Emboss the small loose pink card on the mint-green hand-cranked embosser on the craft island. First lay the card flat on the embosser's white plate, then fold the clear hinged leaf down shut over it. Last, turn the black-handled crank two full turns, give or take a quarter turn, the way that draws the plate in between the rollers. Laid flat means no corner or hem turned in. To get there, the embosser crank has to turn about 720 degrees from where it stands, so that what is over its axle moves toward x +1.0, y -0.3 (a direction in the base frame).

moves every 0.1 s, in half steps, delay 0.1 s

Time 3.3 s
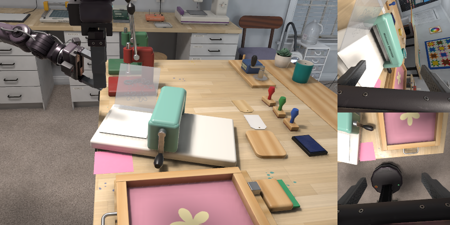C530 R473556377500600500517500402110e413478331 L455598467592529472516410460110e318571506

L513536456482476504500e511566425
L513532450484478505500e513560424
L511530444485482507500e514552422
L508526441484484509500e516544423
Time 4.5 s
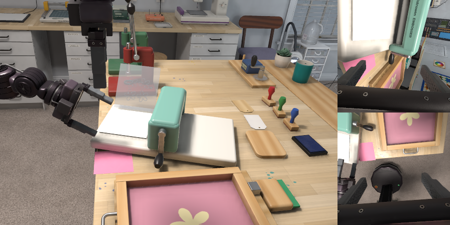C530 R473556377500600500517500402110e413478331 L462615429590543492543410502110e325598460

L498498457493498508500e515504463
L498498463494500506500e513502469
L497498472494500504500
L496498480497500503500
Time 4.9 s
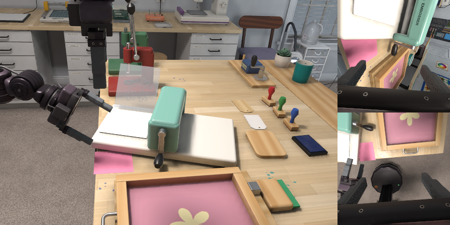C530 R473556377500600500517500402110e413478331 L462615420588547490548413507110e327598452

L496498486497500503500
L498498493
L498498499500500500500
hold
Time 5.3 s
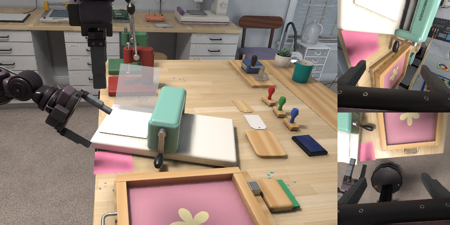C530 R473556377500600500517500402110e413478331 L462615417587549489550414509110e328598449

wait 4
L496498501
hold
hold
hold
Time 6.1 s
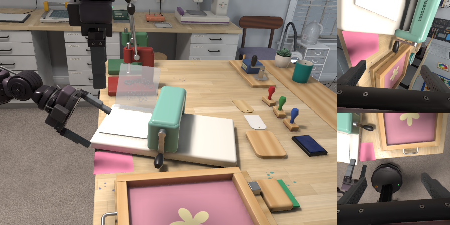C530 R473556377500600500517500402110e413478331 L461615417587549489549414509110e328598449

L496516501503496499474
L494538500506490500500
L494562500508484503500
L492574497510480501500
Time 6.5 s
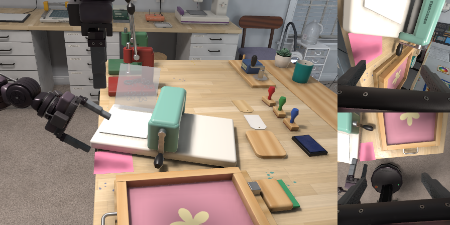C530 R473556377500600500517500402110e413478331 L461621417587549495549413509110e327598448

L492578499512480502500
L492572499512482502500
L492556499508486501500
L494536500504490501500
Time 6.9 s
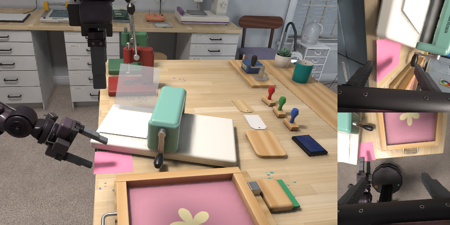C530 R473556377500600500517500402110e413478331 L460638417586550511549413508084e330598441

L496516501502494501500
L497504503
hold
hold
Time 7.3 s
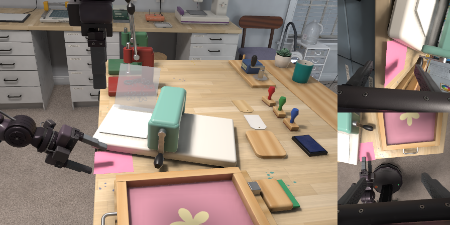C530 R473556377500600500517500402110e413478331 L459641417585550515549413509084e331598438

L497526501
L499552502e518502504
L499548502
L497534501
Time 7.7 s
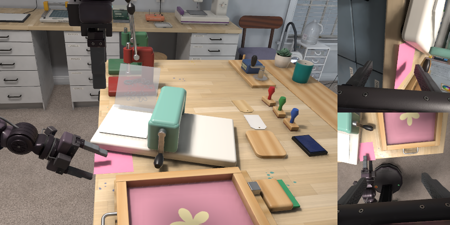C530 R473556377500600500517500402110e413478331 L459649417585550515549413509084e333598438

L497524501
L496516499
L491506490e508500501
L483504481e506500502
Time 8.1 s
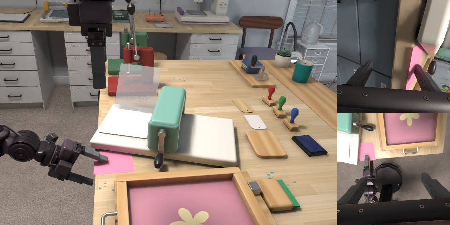C530 R473556377500600500517500402110e413478331 L459653417586549515548413509084e334598438

L483504477e504500499
L481504475e505500498
L481504475e505500498
L482504479e504500499
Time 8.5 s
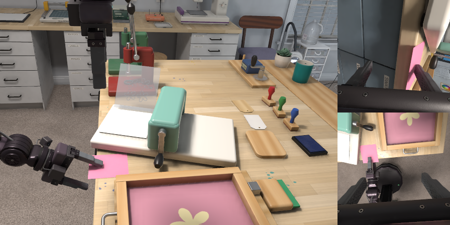C530 R473556377500600500517500402110e413478331 L456653412586549515548413509084e334598438

L486500487e505502504
L491492495500500500500e505502510
L496480501502500488500e502502511
L497468501504500476466
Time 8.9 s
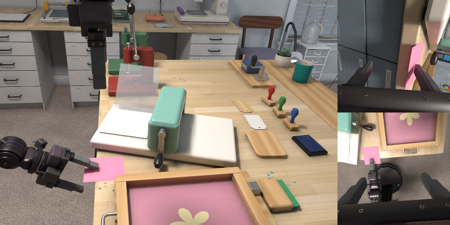C530 R473556377500600500517500402110e413478331 L454652409587548516547412509084e334598439

L497468501506500470500
L498468499507500468460
L499472502507500468460
L500478500504500470460
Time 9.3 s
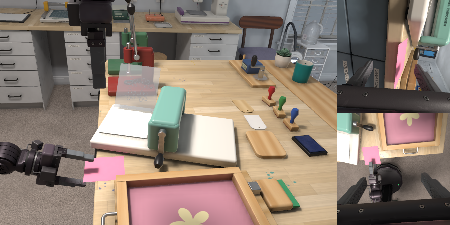C530 R473556377500600500517500402110e413478331 L454646409594530517529404505084e334598440

L499486502502500482460e520500503
L497494501500500494464e523502514
L497498503501500498466e522502516
L499500502501500490500e523498500
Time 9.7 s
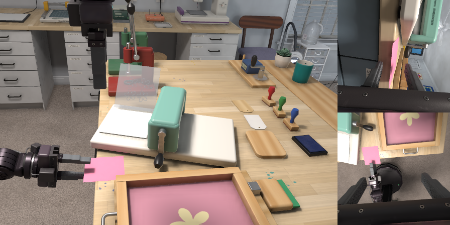C530 R473556377500600500517500402110e413478331 L455643409597515518515401503044e337598441

L499500502503500478500
L497498501505500480500
L496498499
hold
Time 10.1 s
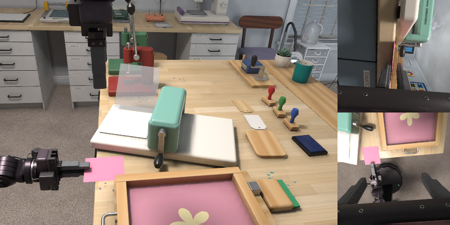C530 R473556377500600500517500402110e413478331 L455643409598503518503400500011e341598439

L497498501500500500488
hold
hold
hold
L477500499
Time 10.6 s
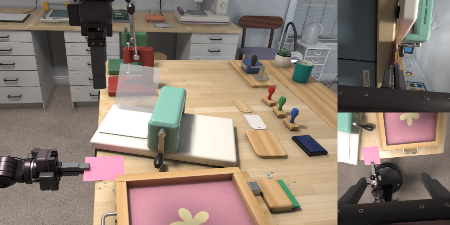C530 R473556377500600500517500402110e413478331 L455643409598503518503400500001e341597438

L458496494
L453478494
L463458498
L479442505498500506500
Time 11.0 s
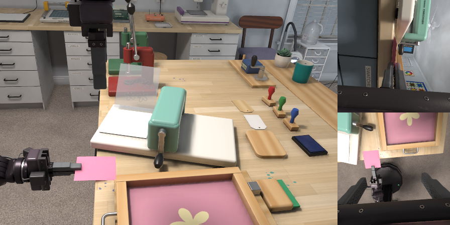C530 R473556377500600500517500402110e413478331 L448641408598504518504400500001e335598440

L495432513497500514500e481504550
L501432522496500524500e486502552
L502438530494500530500
L503446535493500532500
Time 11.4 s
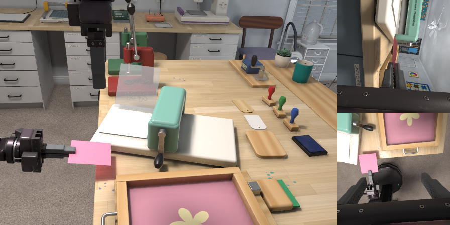C530 R473556377500600500517500402110e413478331 L446628410597515518515401502001e329599451

L508454539493500532500
L517464550496506524500
L526472560499514516500
L537484572500518513500
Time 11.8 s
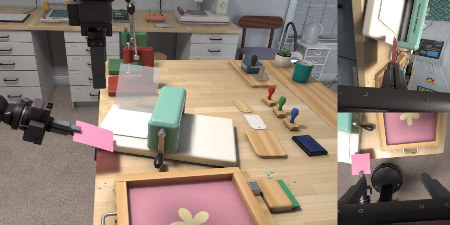C530 R473556377500600500517500402110e413478331 L448618419592537515536407506001e328598458

L544494581499518510500e515478592
L545500583499520508500
L543500583499520508500
L541502578499520508500
